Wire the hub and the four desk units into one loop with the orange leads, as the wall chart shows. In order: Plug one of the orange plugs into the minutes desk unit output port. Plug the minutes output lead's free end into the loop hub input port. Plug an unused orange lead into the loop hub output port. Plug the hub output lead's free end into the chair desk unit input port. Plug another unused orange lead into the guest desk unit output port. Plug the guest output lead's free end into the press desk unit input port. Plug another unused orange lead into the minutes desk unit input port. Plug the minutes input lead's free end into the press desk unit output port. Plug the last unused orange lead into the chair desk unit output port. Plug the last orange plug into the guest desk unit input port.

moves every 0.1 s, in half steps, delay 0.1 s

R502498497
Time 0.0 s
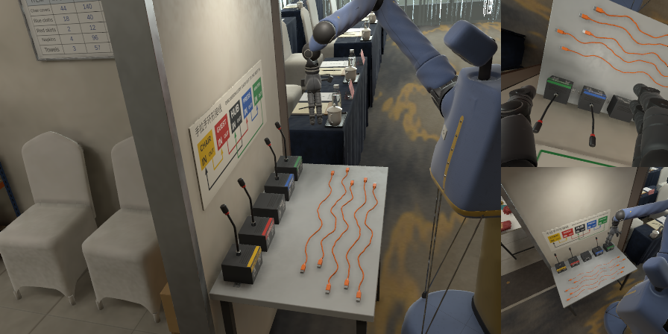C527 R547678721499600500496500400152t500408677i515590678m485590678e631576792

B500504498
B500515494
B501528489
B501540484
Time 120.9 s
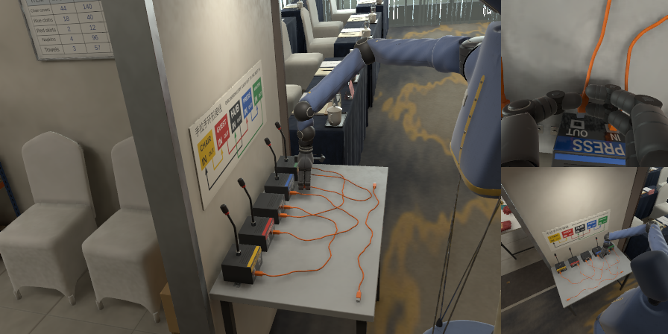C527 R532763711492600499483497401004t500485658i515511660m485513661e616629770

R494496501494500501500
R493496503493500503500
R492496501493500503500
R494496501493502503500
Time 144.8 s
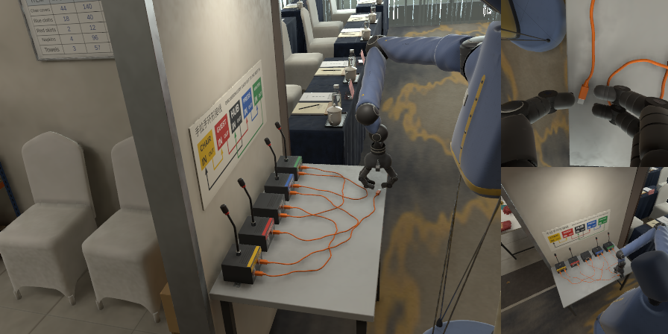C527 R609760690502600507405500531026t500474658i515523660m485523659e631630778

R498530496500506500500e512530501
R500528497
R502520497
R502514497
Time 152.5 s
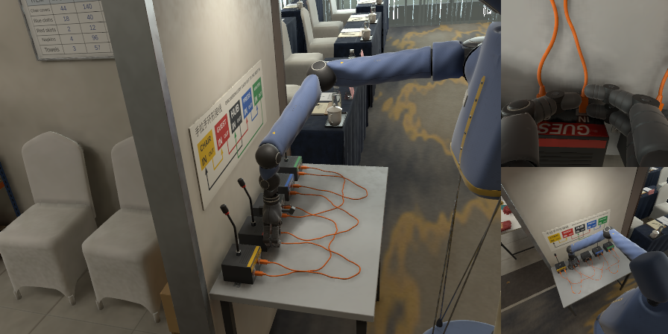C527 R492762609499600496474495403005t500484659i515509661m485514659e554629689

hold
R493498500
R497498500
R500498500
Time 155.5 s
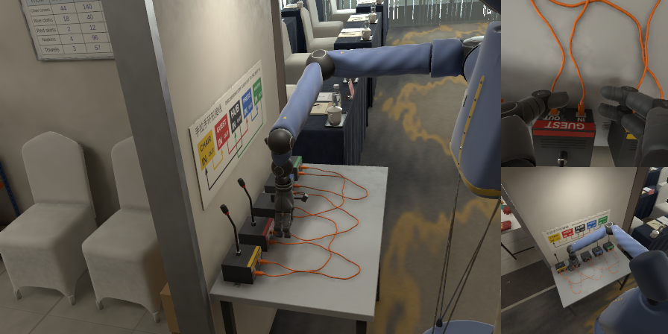C527 R507746605498600497473497404045t500465660i515533660m485532660e555619694

R577436478
R571442479504502498500e498428486
R557454482505502496500e496428478
R540464484
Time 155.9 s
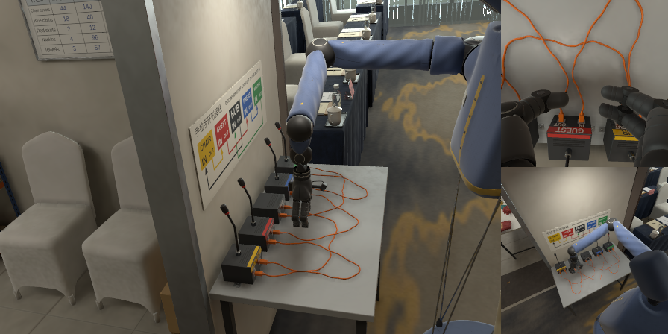C527 R522733600498600499471499404045t500465659i515533660m485533660e556609695

R523484492
R507488497
R503498500
hold
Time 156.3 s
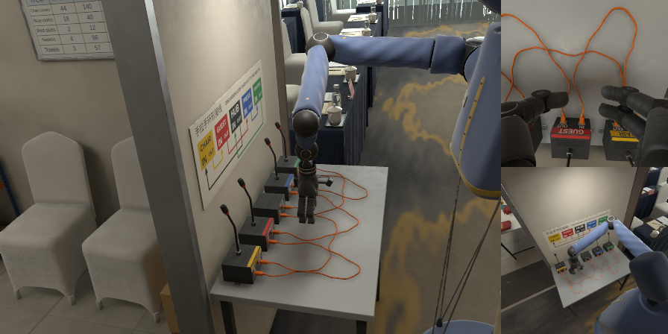C527 R526730599500600500470500404045t500465659i515533660m485533660e556604694

hold
hold
hold
R500498497
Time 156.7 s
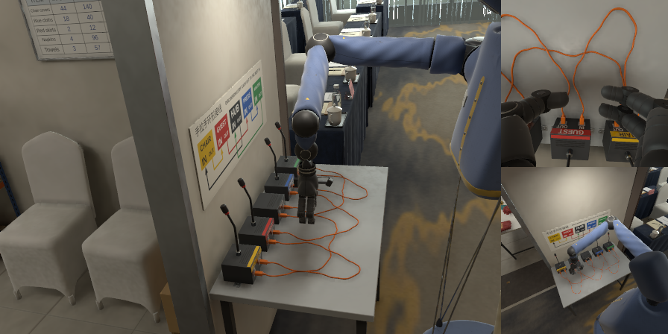C527 R526730599500600500471500404045t500465659i515533660m485533660e556604694

hold
R502498497
hold
hold
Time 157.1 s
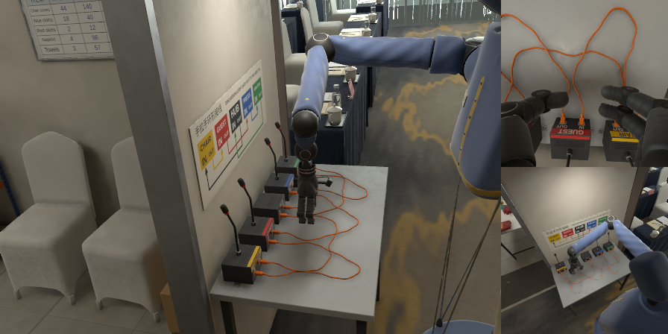C527 R526730599500600500471500404045t500465659i515533660m485533660e556604694

hold
hold
hold
hold
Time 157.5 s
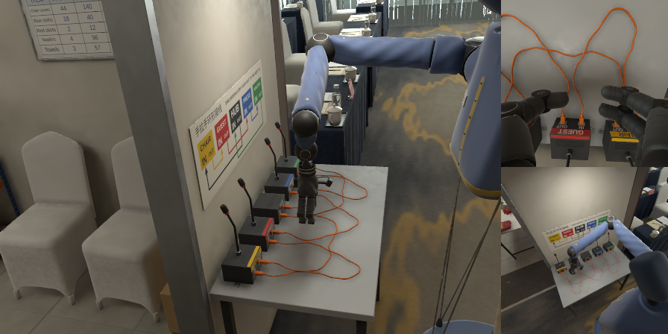C527 R526730598500600500471500404045t500465659i515533660m485533660e556604694

hold
hold
hold
hold
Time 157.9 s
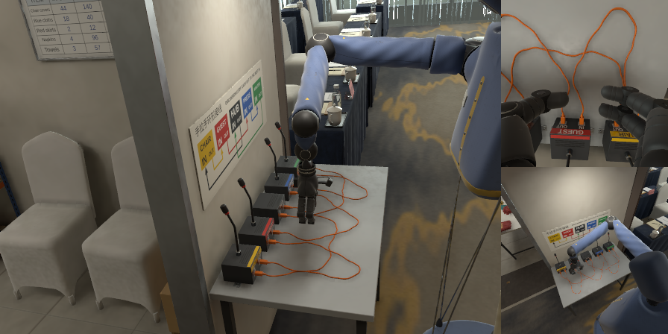C527 R526730599500600500471500404045t500465659i515533660m485533660e556604694

done
